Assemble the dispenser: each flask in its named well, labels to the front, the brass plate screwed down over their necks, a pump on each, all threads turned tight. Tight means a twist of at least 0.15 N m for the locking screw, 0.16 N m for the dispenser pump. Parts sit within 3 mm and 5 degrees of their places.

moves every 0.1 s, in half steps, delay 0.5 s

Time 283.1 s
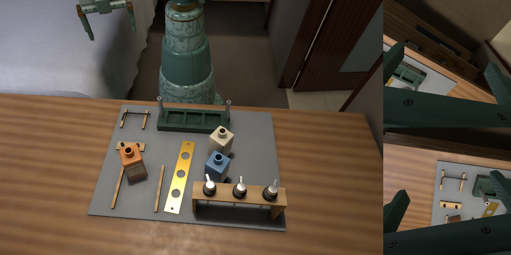C554 R441606411500600500596500530110e412573472 L521599445500600500596500528110e578558489

hold
B501500499
B503501496
L500500500 B507502493
B511502489
R501500498 B514503485
B517503482
B520504479
B522504476
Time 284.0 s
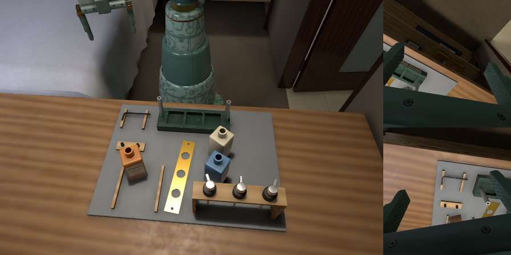C554 R441606410500600500596500529110e412573472 L521599444500600500596500528110e578558488

B525505473
B527505471
B529506469
B530506467
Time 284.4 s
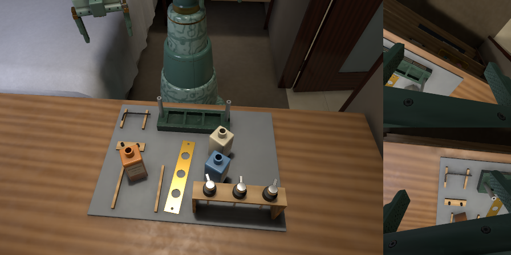C554 R439606407500600500597500525110e413573470 L520599437500600500597500523110e579558480

B531506466
B532506466
B532506466
B532506466
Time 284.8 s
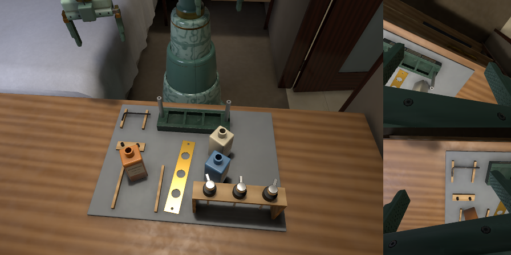C554 R434606402500600500599500517110e413573467 L518599425500600500599500515110e580558464

B531506467
B531506468
B529505469
B527505470
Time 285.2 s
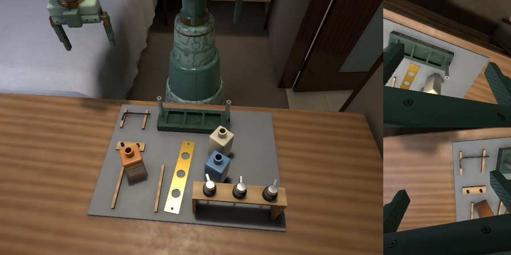C554 R428606396500600500600500507110e414573463 L514599411500600500600500505110e579558443

B525505473
B523505476
B520504479
B517503481
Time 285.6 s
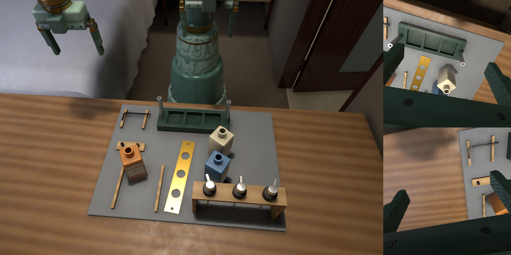C554 R422606390500600500600500497110e414573458 L508599397500600500600500496110e576558422

B514503485
B511502488
B507501492
B504501496
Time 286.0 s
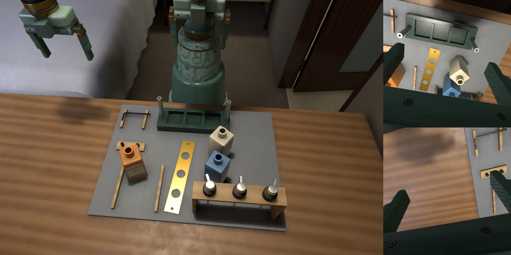C554 R417606387500600500599500490110e414573455 L504599387500600500599500489110e573558406

hold
hold
hold
hold
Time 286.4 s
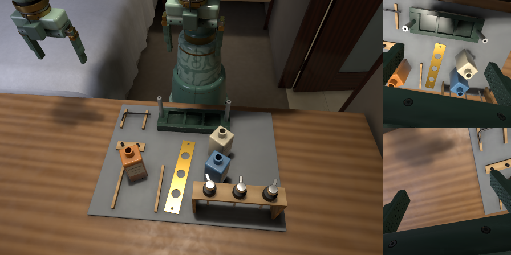C554 R413606384500600500599500485110e413573453 L500599381500600500599500484110e570558396

R500500500500498500500 L500500500500502500500
R502502494500484500500 L503502492500516500500
R504504485500466500492 L506504482500534500496
R506508472500440500500 L512510469500558500500
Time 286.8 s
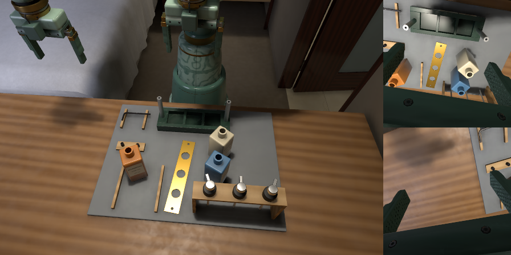C554 R413606384500600500599500485110e413573452 L500599380500600500599500483110e569558395

R508512460500418500493e511494466 L513514457500580500496e500508507
R508514453500404500500e532500459 L515516451500594500500e498508506
R512514451498398499494e539500456 L517516448500600500496e498502503
R512514451497396500500e541498456 L517516448500604500500e498498499
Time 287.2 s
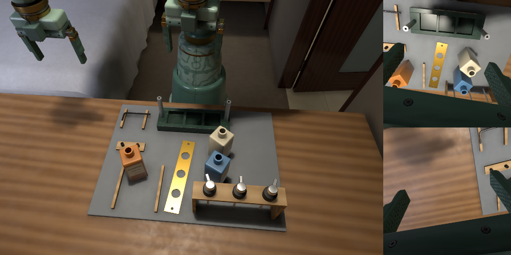C554 R413607383500600500600500493110e413573452 L500599379500600500597500475110e569558395

R511514453499396502494e540494458 L517516448500604500497e496496495
R510514455499396502500e544492456 L517514448499602502500
R511512453500396500495e541488456 L517514448499602502497
R513512454498400499500e536486457 L517516448497604500500
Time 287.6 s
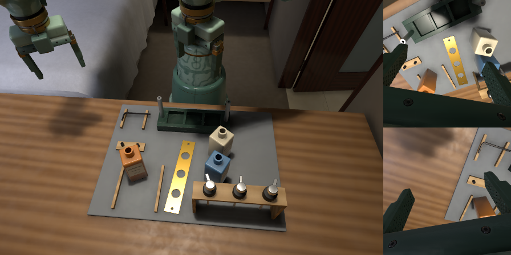C554 R414609376500600501590500543096e416571445 L502602371500600500573501432102e569559396

R510512457497408500500e532484462 L517516448498604499496
R506510469497430500500e521486473 L517516448500602500500
R505506481499456502500e513490483 L516516447500602500497
R502502491499478502500e507496490 L515516448499604502500
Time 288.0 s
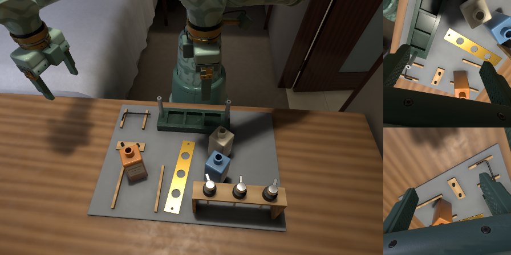C554 R416613365500600500527499596079e424570435 L506606358499600501498501400092e569558395

R501498498500492500497 L516514449499604502496
R502498501500500500497 L516514449499604502500
L516516449500602500497
L515514451500598500500
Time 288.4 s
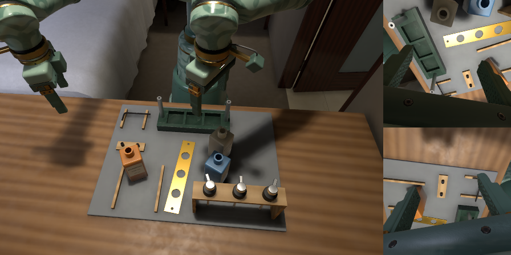C554 R418616357500600500469500595079e430567427 L509610347500600501431501428085e567555392

R499500502 L514512455499590502500
L511510466499570502500
L507506478499546502500
L503502490500522500500
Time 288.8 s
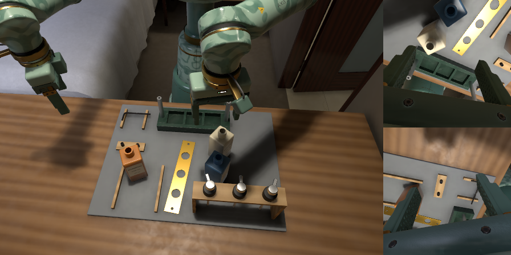C554 R418616356500600500464500593076e431566426 L513613336500600501400500495078e563550389

L500500497498508499500
hold
hold
hold
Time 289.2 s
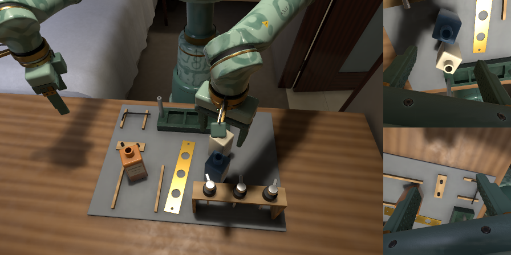C554 R418616356500600500464500593076e431566426 L515616327500600501413500550078e556545385

hold
hold
R500498500
Re496510499 Le507510498
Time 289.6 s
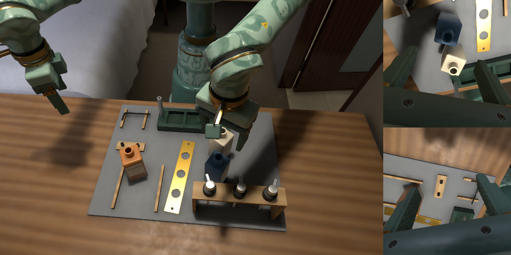C554 R418616356500600500464500593076e431566426 L515616326500600500417500556078e554544385

Re493516500 Le512516497
Re490520500 L500498500e514520495
Re488520499 Le514520495
R499498502e486524499 Le514524495
Re484526498 Le515528494
Re480528497 Le515530494
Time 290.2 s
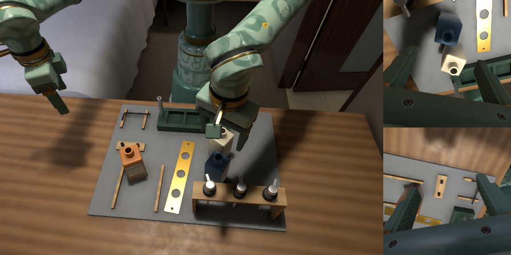C554 R418616356500600500464500593076e431567426 L516616326501600500417501556078e555545385

R499498502e478530496 L500498500e516532492
Re475530493 Le515532491
R497496500e472530494 Le515534491
Re469528491 Le513534490
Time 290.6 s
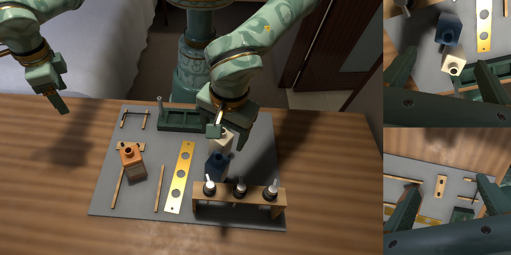C554 R418616356500600500464500593076e428571426 L515616326500600500417500556078e558549384

Re469528491 Le513532490
Re466526492 L500498500e511532489
Re465524490 L500498500e511532489
Re463522489 Le510530487
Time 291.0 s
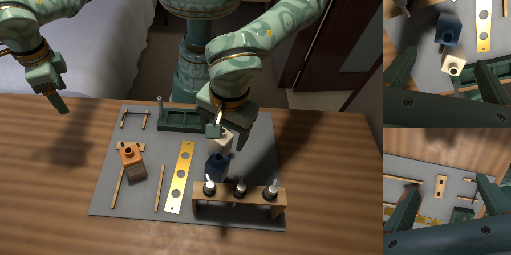C554 R418616356500600500464500593076e424578425 L515616326500600500417501556078e561556382

Re463520489 Le510530487
Re463516489 Le510530487
Re460510490 Le508526486
R498498499e462506491 Le507522488
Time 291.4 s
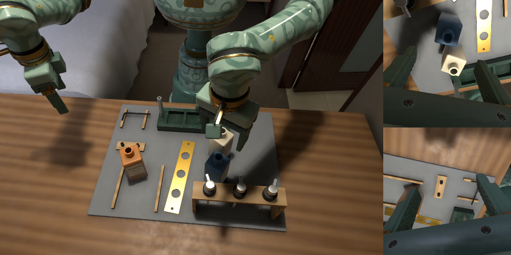C554 R418615356500600500464500593076e417584423 L515616326500600500417500556078e564563380

R497500500e466504492 Le507520488
Re469504494 L500500500e506518489
R502500501500502500500e475504493 Le506516489
Re481504495 Le506512492
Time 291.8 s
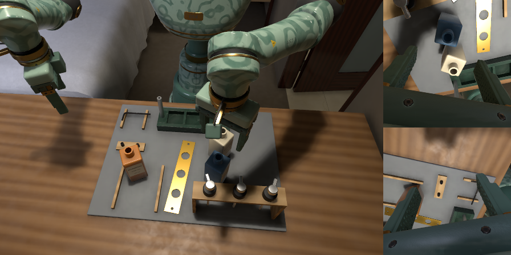C554 R418616356500600500463500593076e410588421 L515616326500600500417501556078e566570377

Re485504496 L500500500e505510494
R499500502 Le504506495
L499502502
hold
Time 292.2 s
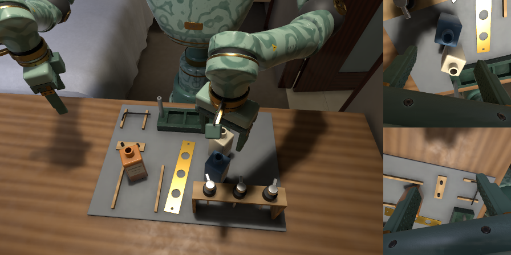C554 R418616356500600500463500593076e402589419 L515616326501600500417501556078e568574375

hold
hold
hold
hold
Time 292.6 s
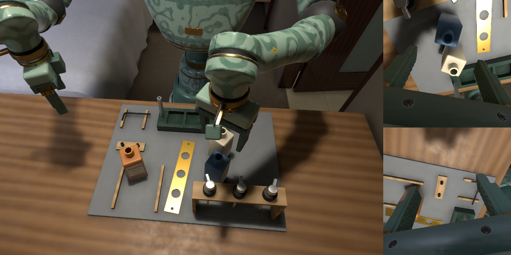C554 R418616356500600500464499593076e399590418 L515616326501600500417501556078e568576373

R503500500497498500500
R505502496496494502500
R509502495496490505500
R515504491494484508500e504504495
R521504486490480510500e508508496
R527504481486474512500e514512495
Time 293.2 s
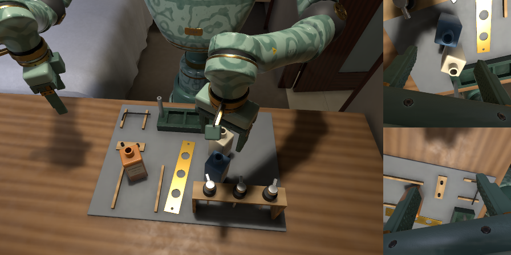C554 R418616356500600500464500593076e399590418 L515616326501600500417501556078e568576373

R535502477483468512500e520514497
R545502474479464514500e522518497
R559496470475460513500e526520495
R571492466471456515500e529522495
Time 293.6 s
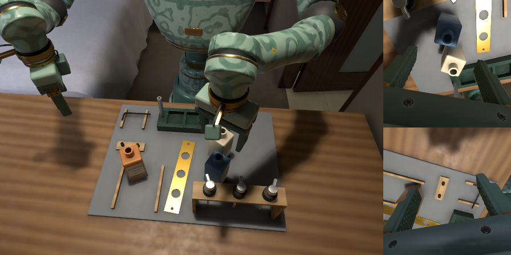C554 R420617354496600496455502589076e400591417 L515616326501600500417500556078e568576373

R581486464466452514500e532522497
R584476463462450516500e531522499 L502498501
R581466464458454515500e526520502
R564456463452462516500e514518508
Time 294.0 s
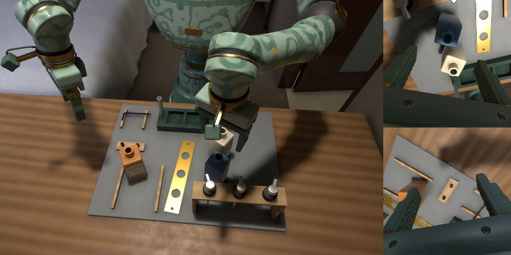C554 R428617349489598481435507575076e403593416 L515616326501600500417501556078e568576373

R526446460445474519500e494512518
R476438456440488522500e468506528
R426426458436500527500e442496539
R397412466434504530500e426484547
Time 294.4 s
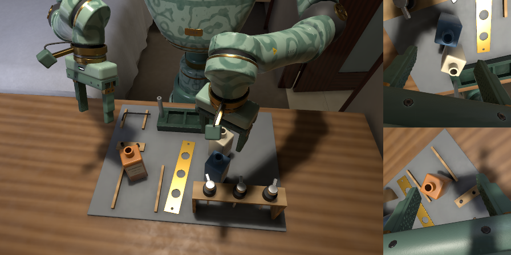C554 R445613341490588454412514545076e410598415 L515616326501600500417500556078e569576373

R393398478433502534500e419474556
R409392490432496546500e422468559
R436398498434490566500e431466553
R470422500444488586500e451472538
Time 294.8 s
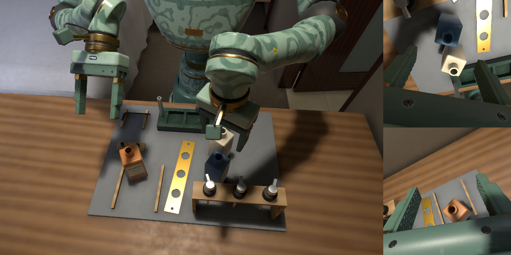C554 R447602332488561422404513525076e409600418 L516616326501600500417500556078e569576373

R501454498454490599500e471480521
R527484501462492605500e484486511
R555506504467490616500e489486504
R589528505473480630500
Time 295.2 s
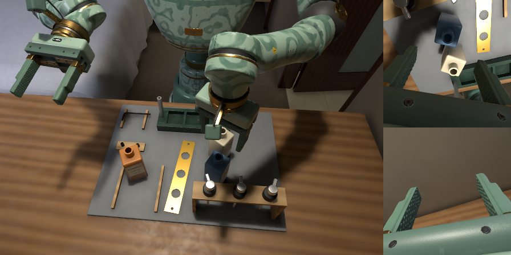C554 R427581328478513403402495521076e393595429 L515616326501600500417501556078e569576373

R606544500483474633500
R601550497490472621500e494478485
R588546497494470606500e495478484
R576546503496468598500e496478482
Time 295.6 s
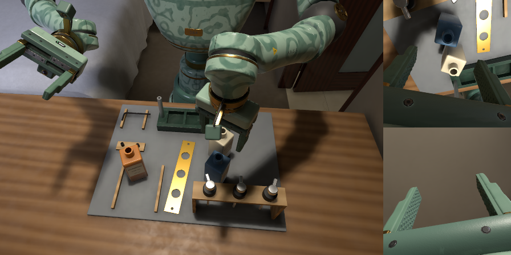C554 R430573328494471405426437524076e386590434 L515616326501600500417501556078e569576373

R563548510494464594500e496476482
R549554518493462591500e498476483
R535560524490460588500e498474483
R521560531490458585500e498474483
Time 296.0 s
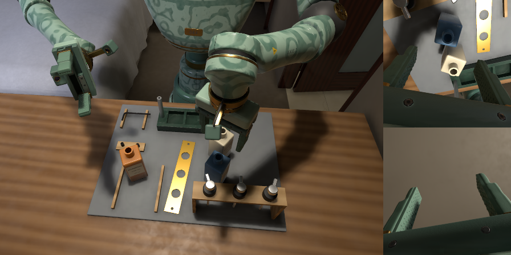C554 R451582328540475412499404527076e385586432 L515616326501600500417501556078e569576373

R508558536488454581500e499476484
R490560535489454577500e499476484
R481556538490452573500e499476484
R468552538491450571500e499476484
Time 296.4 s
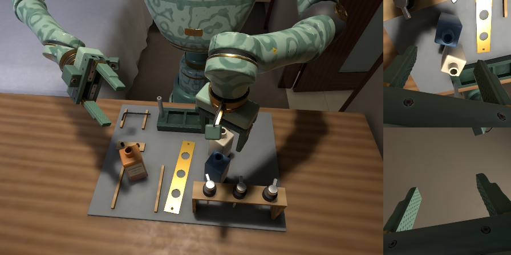C554 R463593330567509426552423538076e384582429 L515616326501600500417501556078e569576373

R458542538492450567500e501476486
R449536537494450564500e500476487
R443530535495450559500e500480490
R439524534499452554500e501480488
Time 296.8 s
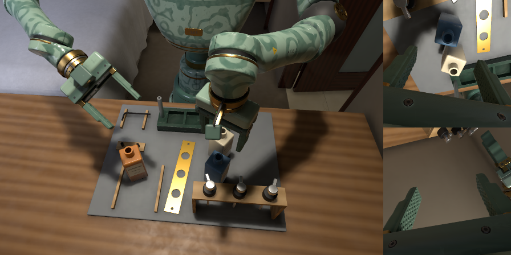C554 R463606337573545448568465564076e384577426 L515616326501600500417501556078e569576373

R437516530499454550500e500480490
R435510526500456546500e501480488
R435504523503458542500e502482491
R436498521502460540500e502484491
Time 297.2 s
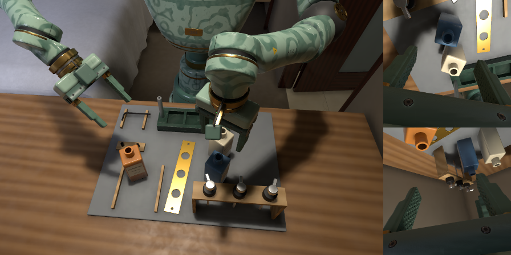C554 R454615345559574469548499588076e383572423 L515616326501600500417500556078e569576373

R441494518503462535500e502484491
R445494516504466531500e502488494
R450490512504472528500e502488494
R454490510505476524500e501490496
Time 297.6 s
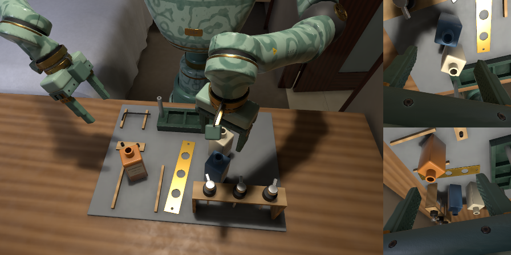C554 R440619351538591485514511598076e383568421 L515616326501600500417500556078e569576373

R461490508504478521500e501490496
R468490506504480518500e501492496
R475490506505484514500e502492494
R481492505503490510500e500498500
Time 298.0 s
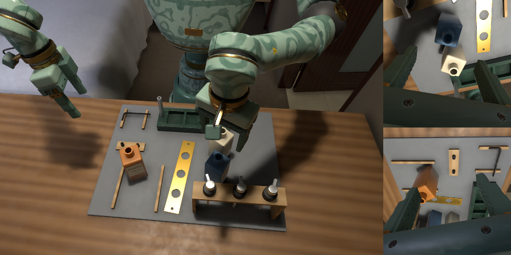C554 R428618355518598494484508598076e383565420 L515616326501600500417501556078e569576373

R488494503501494506500e500498500
R493498502
hold
R500498500499500502500
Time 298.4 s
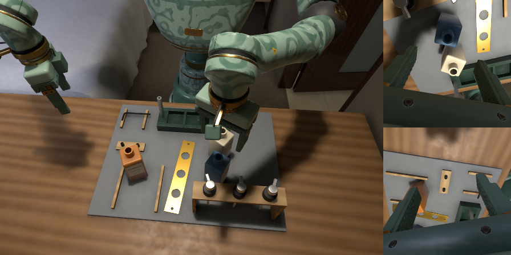C554 R421616356505600498469503595076e383563419 L515616326501600500417500556078e569576373

hold
hold
hold
R502498501 L500498500
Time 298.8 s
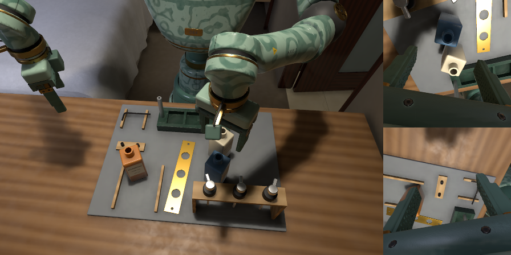C554 R418615357501600500464500593076e383563419 L515616326501600500417501556078e569576373

Re500504497 Le504506495
Re498508496 Le506510492
R500498500e495512496 L502498501e507512490
Re496510495 L500494500499500502500e507508490
Re496514495 Le507510488
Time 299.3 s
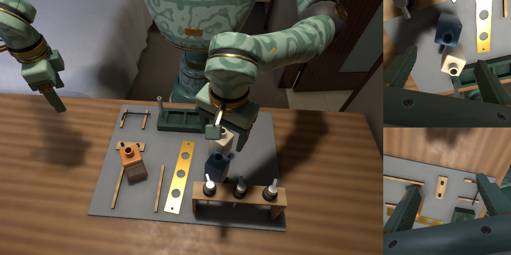C554 R418615356500600500464500593076e383563419 L515616326501600500417501556078e569576373

Re494516495 Le507512485
R500498503e492518494 Le506512482
Re493518492 Le506510482
Re493518492 L500496500e506510482
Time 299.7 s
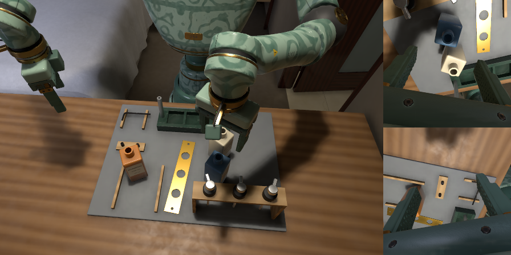C554 R418615356500600500464500593076e383564419 L515616326500600500417500556078e569578371

Re495518491 Le506510482
Re495518491 Le506510482
Re495518491 Le508508483
Re495518491 Le508508483
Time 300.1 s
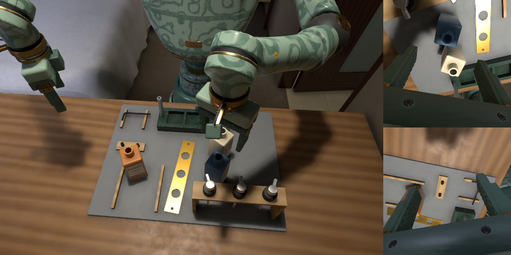C554 R418615356500600500464500593076e381568418 L515616326500600500417500556078e571581369

Re495518491 Le505508484
Re496518492 L499500502e505508484
Re496516492 Le504506485
Re496514492 Le504506488
